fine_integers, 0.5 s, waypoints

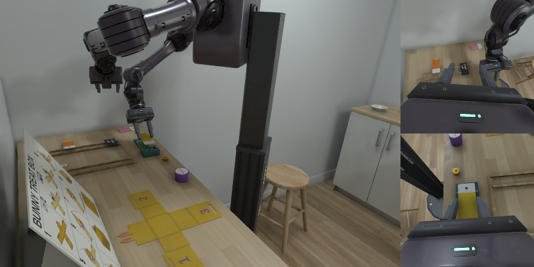R 341 83 886, -52 42 -74, 63 78 0, 44. L 451 168 1091, 41 -58 -71, -82 -58 0, 59. Base. Camera -273 1088 1379, 32 -87 -38, -93 -36 5
34102,8339,88633,-8108,-22913,-3110,4378,45083,16830,109086,23206,-12022,9622,5892,0,0,0

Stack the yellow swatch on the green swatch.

33785,8558,87917,-8103,-23012,-3177,3191,45080,16828,109089,23210,-12022,9616,5891,-8,14,-4
